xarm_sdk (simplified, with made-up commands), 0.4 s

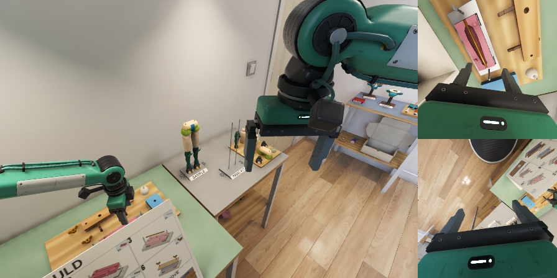R 401 -140 1246, 0 0 -100, 0 100 0, 110. L 575 287 863, 0 0 -100, 99 17 0, 68. Base. Camera 143 -2 1480, 82 -2 -57, -3 -100 0
right.set_servo_cartesian([400.6, -139.9, 1246.4, -179.9, -0.1, 180.0])
right.set_gripper_position(850)
left.set_servo_cartesian([575.3, 287.2, 863.1, 179.9, -0.1, 99.8])
left.set_gripper_position(526)
base.move(0.0, 0.0, 0.0)

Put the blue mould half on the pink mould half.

right.set_servo_cartesian([400.4, -139.9, 1246.7, -180.0, -0.1, 180.0])
left.set_servo_cartesian([640.3, 235.3, 859.9, 179.9, -0.1, 61.8])
